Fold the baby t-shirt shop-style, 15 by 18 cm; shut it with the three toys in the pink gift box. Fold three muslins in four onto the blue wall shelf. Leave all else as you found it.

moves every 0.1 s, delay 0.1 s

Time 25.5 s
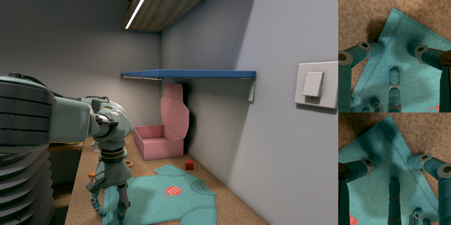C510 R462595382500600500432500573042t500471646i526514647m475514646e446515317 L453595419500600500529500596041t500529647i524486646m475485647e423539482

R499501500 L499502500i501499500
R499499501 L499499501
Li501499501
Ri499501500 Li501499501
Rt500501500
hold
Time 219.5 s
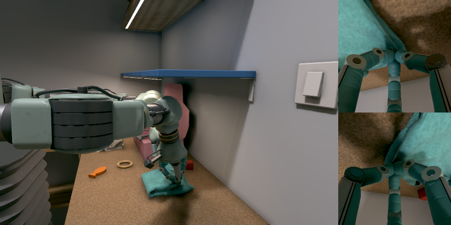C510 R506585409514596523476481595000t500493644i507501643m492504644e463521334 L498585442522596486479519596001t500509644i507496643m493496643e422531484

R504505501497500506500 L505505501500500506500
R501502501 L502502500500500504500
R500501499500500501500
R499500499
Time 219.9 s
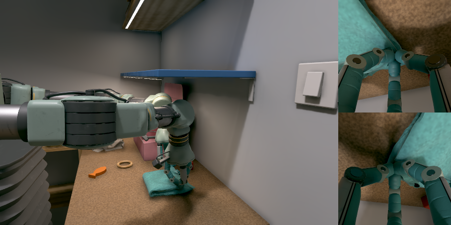C510 R509588410505598519477482596000t500493644i507501643m492504644e462522343 L501588443512598485479517596001t500509644i507496643m493496643e427530477

R499499499500500500500 L499499499
hold
hold
hold
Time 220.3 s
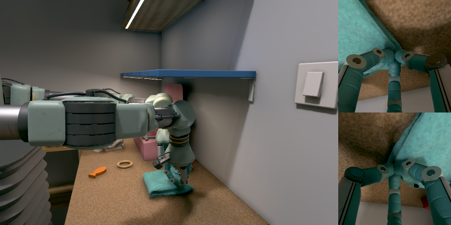C510 R509589410505598519477482596000t500493644i507501643m492504644e462522343 L501588443512598485479517596001t500509644i507496644m493496643e427530477

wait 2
R499498499t500516490i479491485m522487484 L499499500m521512484
Rt500514491i480492486m520488485 Li479512484m521512485
R500498499t500514492i481493488m520489487 Lt500485492i481510487m518511488
Rt500509495i486495492m515492491 Lt500489494i486508491m514508492
Rt500499500i497502500m503498499 L500498500t500490495i487507492m512507493
R499499499t500492502i505507503m495503502 Lt500494497i492505495m508505496
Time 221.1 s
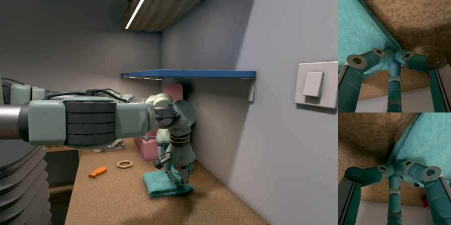C510 R509588410505598519477482596000t500493644i507501643m492504644e462522343 L501589443512598485479517596001t500510645i507496644m493496643e427530477

Rt500491502i507508503m494504502 Lt500500499i500500499m500500501
R499499499t500493502i507507503m493504503 Lt500505501i505496502m494496503
Rt500498501i504503501m497502501 Lt500506502i506496503m493496503
Ri501500500 Li506496503m493496503
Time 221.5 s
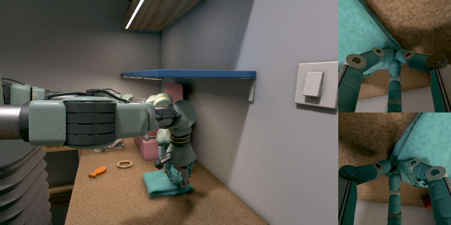C510 R510588410505598519477482596016t500484646i514508647m486508647e462522344 L501588443512598485479517596007t500513645i510494645m490494645e427530476

Rt500498500i502501500m498501500 Lt500505501i505497501m495497501
Lt500503500
L499499500
Ri501500500
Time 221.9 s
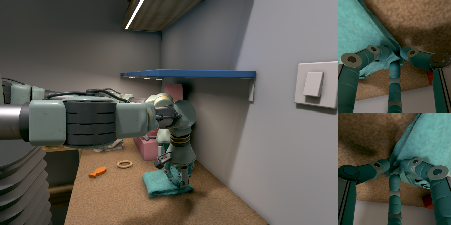C510 R510588410505598519477482596019t500482647i515509647m485509647e462522344 L501588443512598485479517596019t500518647i515491647m485491647e427530476

Rt500498500i502501500m498501500 Lt500502500i502499500m498499500
hold
R499499498t500498500
hold
Rt500497500i503502500m497502500 Lt500503500i503498500m498498500
L499498500
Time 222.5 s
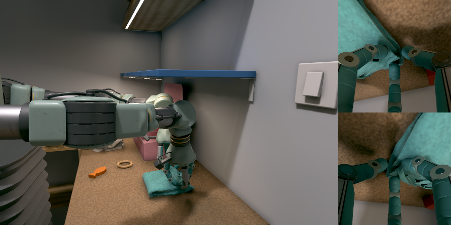C510 R510589409505598519477482596024t500480647i517510647m483510647e462523343 L501589443512598485479517596024t500520647i517490647m482490647e427530476

Ri502501500m498501500 Li502499500m498499500
hold
R499497498t500498500i502501500m498501500 L498498500500500499500t500502500i502499500m497499500
R498493497503500496500 L497494501499500495500
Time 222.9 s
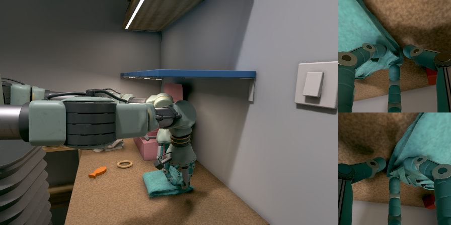C510 R510589409505598519477482596029t500477647i520511647m480511647e462523343 L502588444512598485479517596029t500523647i520489647m481489647e427530476

R498488495506501491500t500496500i504502500m496502500 L496489503499499490500t500503500i503498500m497498500
R497483493508501487500 L495483505498499485500t500503500i503498500m497498500
R497479492509501485500t500496500i503502500m497502500 L494479505499499482500t500503500i503498500m497498500
R493479490507500485500 L489479504500499483500t500503500
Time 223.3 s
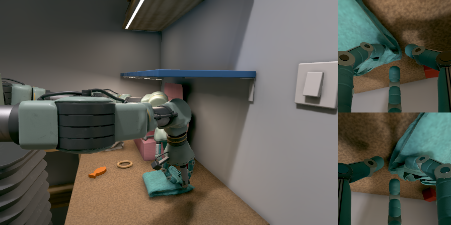C510 R510584408517595526475478594037t500473647i523513647m477513647e463521330 L501584445526595484481522596037t500527647i523487647m477487647e420532487

R488481488504499487500t500497500i503502500m497502500 L483481503502500486500t500503500i503498500m497498500
R481483486501498488500 L475483502504500489500t500503500
R475484484500496489500t500497500i503502500m497502500 L469483501504501491500t500503500i503498500m497498500
R471485482498495490500 L464484499505502492500
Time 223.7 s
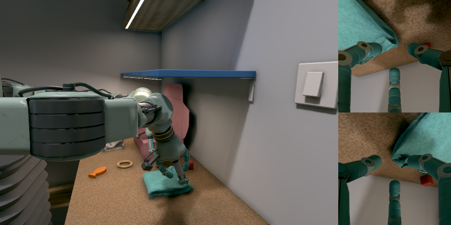C510 R507578404531590531471478593043t500470647i526515647m474515647e463518320 L496578446542590486484522596043t500530647i525485647m474485647e414532495

R470485482497495491500t500497500i503502500m497502500 L463485498505502494500t500503500i503498500m497498500
R471486484496495493500 L464487498505502496500
R472488486495495496500t500496500i503502500m497502500e497485490 L466488497504503499500t500503500i503499500m497499500
R474489487494495499500t500497500m498501500e497483494 L467489497504503503500t500503500i502499500m498499500
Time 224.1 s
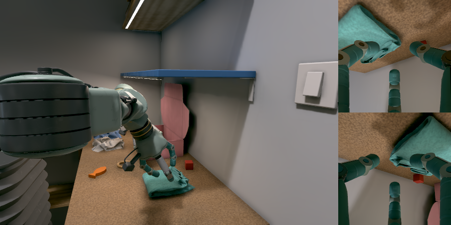C510 R496573398540586530462485592050t500467647i529517647m471517647e461513311 L483573446550586491488517598050t500533647i528483647m471483647e406530503

R475490488493494500500t500496500i503502500m497502500e497482497 L469489496504503505500t500503500i503499500m497499500
R475491489492494502500t500498500 L469490496504503508500t500503500i503499500m498499500
R476490489491494504500t500497500i503502500m497502500 L469490495504503511500t500503500i503498500m497498500
R475491490490494506500 L469491495504503514500t500503500
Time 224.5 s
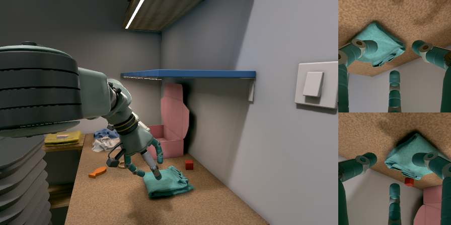C510 R487569393539588526456494589057t500463647i531519647m468519647e460506308 L471569445545589494491512599057t500536647i531482647m469482647e403525505

R476492491490494507500t500497500i503501500m497501500e499490504 L469492494504503515500t500503500i503498500m497498500e507479495
R477493492490494508500e498484509 L471493494503503516500
R480494493491495508500t500498500i502501500m498501500e498484510 L475494494503503515500t500502500
R486495495493497507500e499489509 L482495495502502513500
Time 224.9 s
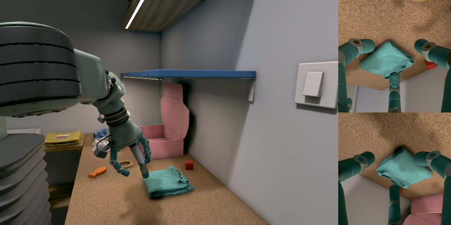C510 R476566389528595515448501585064t500460647i535520647m465520647e459498311 L457566443525597497494505600064t500540647i535480647m465480647e405516503

R490498497495498505500 L488497497501501509500
L494498498
hold
hold
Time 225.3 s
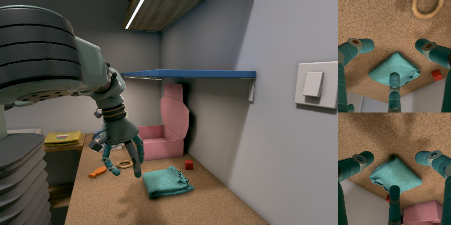C510 R473566388522597511446503584066t500459647i535521647m465520647e459497312 L453566442515599498495503600065t500541647i535480647m465480647e407514502

hold
B500503500
B500513500
B500527500
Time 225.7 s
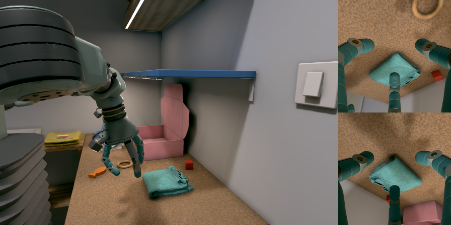C510 R473566388522597511446503584066t500459647i535521647m465520647e459497313 L453565443515599498495503600065t500541647i535480647m465480647e406514503

B500540500
B500550501
B500557501
B500559500
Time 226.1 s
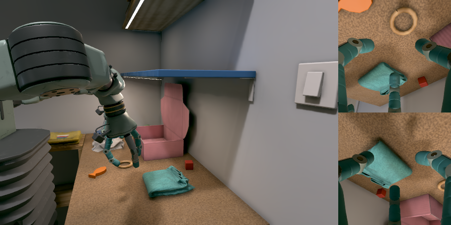C510 R468566411522597511446503584066t500459647i535521647m465520647e454497335 L448566465515599498494503600065t500541647i535480647m465480647e401515525

B500558500
B500553500
B500544500
B500533501
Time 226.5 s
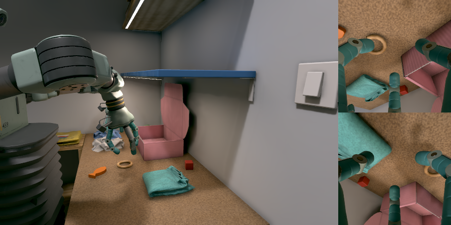C510 R463566431522597510446504584066t500459647i535521647m465520647e450497352 L443566485515599498495503600065t500541647i535480647m465480647e397514542

B500521501
hold
hold
hold
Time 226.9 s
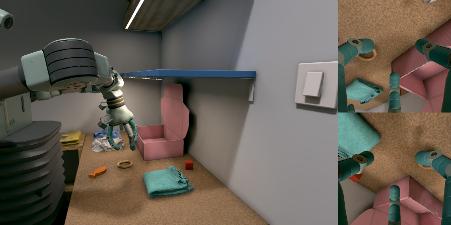C510 R461566438522597510446504584066t500459647i535521647m465520647e447497362 L441566493515599498494503600065t500541647i535480647m465480647e395514552

hold
hold
hold
hold
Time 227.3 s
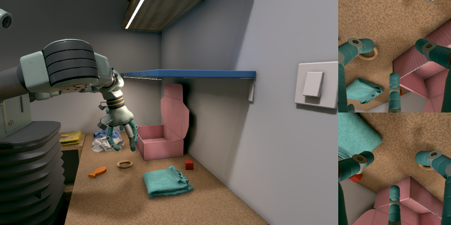C510 R462566438522597511446503584066t500459647i535521647m465520647e448497362 L441566492515599498494503600065t500541647i535480647m465480647e395514552

hold
hold
R502500499500499499500 L500499497m499499500
R505501501500497497500 L500501495500499500500t500502500i502499500m498499500
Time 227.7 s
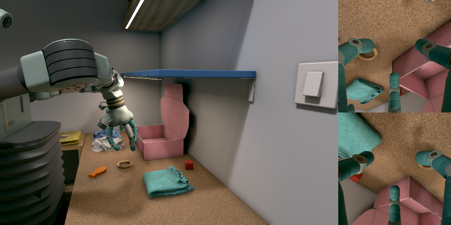C510 R462566438522597511446503584066t500459647i535521647m465520647e448497362 L441566492515599498494503600065t500541647i535480647m465480647e395515552

R512503503500493493500 L501503492501498501500
R518505505500490490500 L502504488501497501500t500503500i503498500m497498500
R523507506500488488500 L504505485501496502500
R527508507499486488500t500501500i499499500m502499500 L505507483501496502500t500503500i503498500m497498500
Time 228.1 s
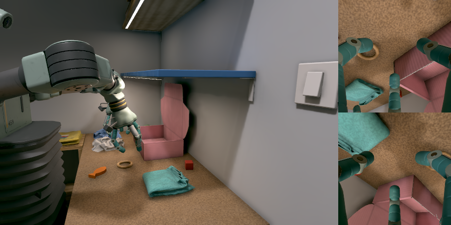C510 R467567439530594513438509578066t500459647i535521647m465520647e448497362 L442567489514599499492502600070t500543647i537479647m463478647e397515549

R528509508498486487500m501500500 L505508482501496502500
R529509508498486488500m501499500 L505509482501496502500t500503500i503498500m497498500
R528509509497486489500 L504509483501496502500
R529509509496486489500t500501500i498499500m502499500 L504509484500497502500t500503500i503498500m497498500
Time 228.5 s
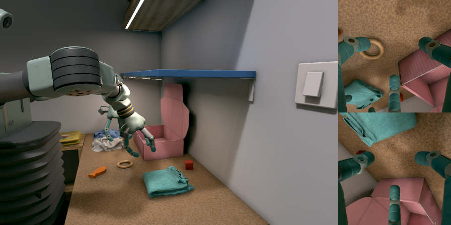C510 R479571443542589517427521565064t500460647i535520647m466520647e449500364 L444571482511599501486500599076t500546647i540477647m460477647e403517543

R528510509495486490500i499500500m501500500 L504509484500497502500i502499500
R528509509495487492500t500501500i498499500m502499500e503508514 L505509485500497502500t500503500i503499500m497499500
R529508509494487494500i500500499m499500500e503507516 L505510485
R529508510493487495500t500501500i500499500m500500499e503509518 L505510485500498501500t500503500i502499500m498499500
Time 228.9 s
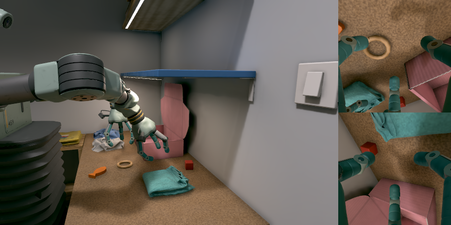C510 R491575446548585520420534549061t500461647i533519647m467519647e450503368 L446575476508600502482500598082t500549647i543475647m457475647e408519538

R529509510493487496500i501500500e503511519 L504511486499498502500
R528510510493487496500t500501500i499500500m502499500e502510520 L504511486499498502500t500502500i502499500m498499500
R529509510492487497500i499500500m500500501e502512523 L504511487499498502500i502499500
R528509511492487497500t500501500e502514525 L505512487499499502500t500502500i502499500m498499500
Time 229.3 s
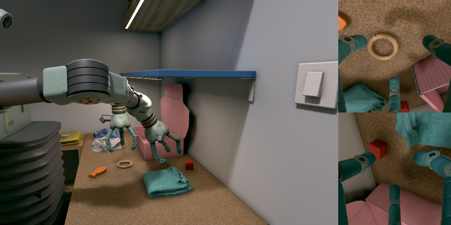C510 R502579450549585520415542531060t500462647i533519646m467519646e451506374 L448580471505600501480500598087t500552647i544475647m456474647e412522533

R528509511492487498500 L505512488499499502500
R528509511492487499500m502499500 L505512488500499502500i502499500
R525509510492488500500m501499500 L504511489500499502500i501499500
R522507509493490501500 L503510490
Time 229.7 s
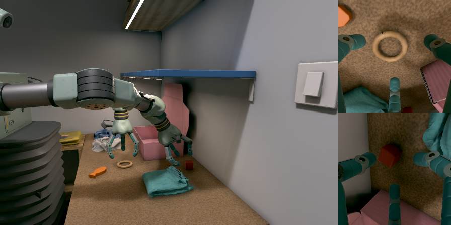C510 R513584455547586519412546511059t500462647i533519646m467519647e451511384 L451585466502600501478500598090t500553647i546474647m454474647e415526528

R515504507495492501500 L502507494499500501500
R509502504497495500500 L500504496
R503500502498497500500 L500501498
L499500498500500500500
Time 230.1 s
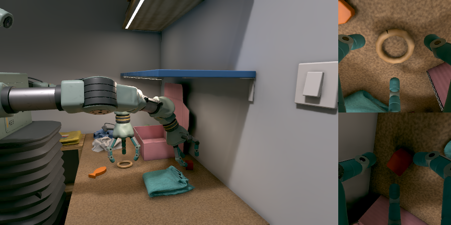C510 R520586457544588517411545499059t500462647i533519646m468518647e450516393 L452588464500600500478500598090t500553647i546473647m454474647e416528525

L499499499
hold
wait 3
R498498499 L499498501
hold
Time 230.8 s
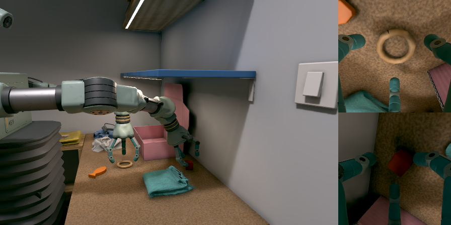C510 R520586457544588517410545499059t500462647i533519646m468518647e450516393 L452588464500600500478500598090t500553647i546473647m454474647e416529525

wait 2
Rt500501500i499499500
R499500499 L499501500
R499502499500500501500m502499499 L499502500
R499504500500500502500m501500500 L499504500
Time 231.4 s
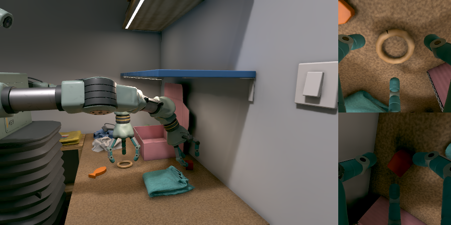C510 R520586457544588517410545499058t500463647i532518646m468518647e450516393 L452588464500600500478500598090t500553647i546473647m454474647e416529525

R500504500499500502500 L499505499
R500505500499500502500t500501500i499500500m501500500 L499505499t500499500i499501500m501500500
R500505499499500503500 L499505499m500500499
R500505499 L499505500
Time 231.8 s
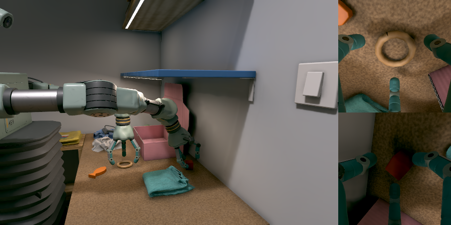C510 R520588457541590516409542498057t500464647i532518646m469518647e450518396 L452590464500600500478500598090t500553647i546474647m454474647e416530525

R500504500500500502500t500501500m501499500 L499505500i499501500m501501500
R500504500500500502500i499499500 L499505500i499500500m500500501
R500505499499500503500 L499505500
R500505499 L500505500
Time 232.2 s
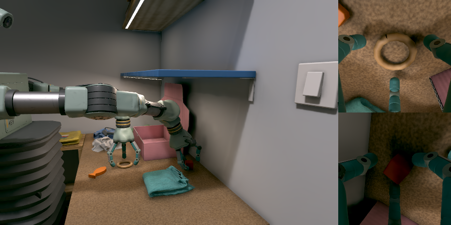C510 R521591457538591516408539498055t500465647i531518646m470518647e449521399 L452593464500600500478500598088t500552647i545474647m455474647e416532525

R499504500499500502500 L500504499
R499503499500500502500 L499503499
Lm500500499
L499500500
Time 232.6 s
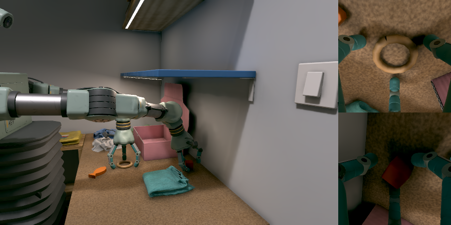C510 R521593458535593515407535498054t500465647i530517646m470517647e448523403 L452595464500600500478500598089t500552647i545474647m455474647e416533525

hold
Ri501501501
hold
Rt500502499i498500500m503498499 Lt500498500i498502500m503501500
Rt500506499i493497499m507496498 Lt500495500i493504500m507504500
Rt500509498i489494497m512493497 Lt500499500i498501500m502501500
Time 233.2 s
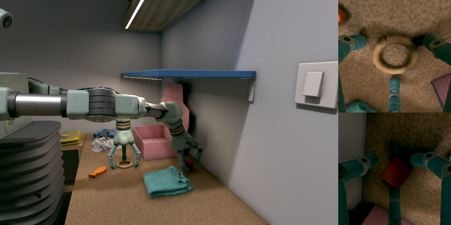C510 R521593458534593515406535498051t500466646i530516646m471517646e448524403 L452595464500600500478500598086t500551647i544475647m456474646e416533525

Rt500510497i488493496m512493496 Lt500494499i493504499m507504499
Rt500497501i504502501m496502501 Lt500501500i502499500m498499500
Ri506505502m493505502 Lt500501500
Ri507506502m492507502
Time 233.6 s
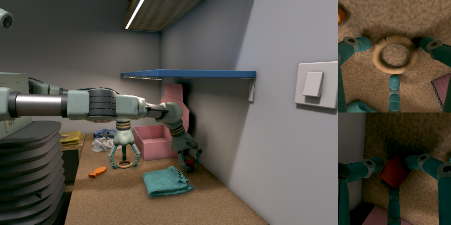C510 R521593458534593515406535498040t500472645i525513645m476513645e448524403 L452595464500600500478500598078t500548647i540477646m460477646e416533525

Rt500499501i501502501m498502501 Lt500499500i501500500m500500501
Rt500504499i495497499m506497499 Lt500498500i499501500m501501500
Rt500508498i490495497m512493497
Rt500510497i487493496m514492496
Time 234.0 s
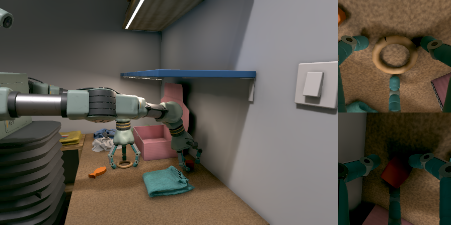C510 R521593458535593515406535498039t500472646i524513645m477514646e448524403 L452595464500600500478500598080t500548647i542476647m459476647e416533525

Rt500500501i502501501m498501501 Lt500497500i497501500m502501500
Rt500498501i499501500m501501500 Lt500496500i495502500m505503500
Rt500496502i502503502m497504502 Lt500498500i498501500m502501500
Lt500496499i495503499m505503499
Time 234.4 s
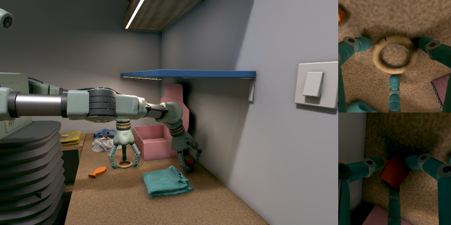C510 R521593458535593515406535498037t500473646i524513646m477513646e448524403 L452595464500600500478500598074t500545647i539477647m461478646e416533525

Rm499501501 Lt500499500i500501500m501500500
Rt500504499i495498498m505497498 Lt500496499i495503499m505503499
Rt500508497i491495496m510494496 Lt500498500i499501500m501501500
Rt500510497i488493495m512493495 Lt500497500i495502500m504502500
Ri489494496m512494496 Lt500494500i492505499m508504499
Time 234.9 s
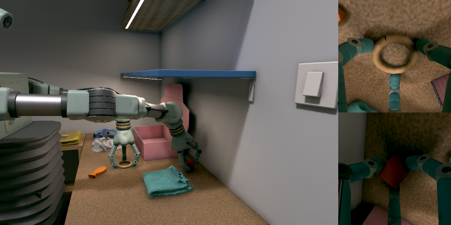C510 R521593458535593515406535498033t500477645i523512646m478512646e448524403 L452595464500600500478500598066t500542646i536480646m465480646e416533525

Ri488495496m511495496 Lt500491499i488507498m511506498
Rm512496496 Li489506497
Lt500491498i489506497m511506497
hold
Ri488497495 Li489507497
hold
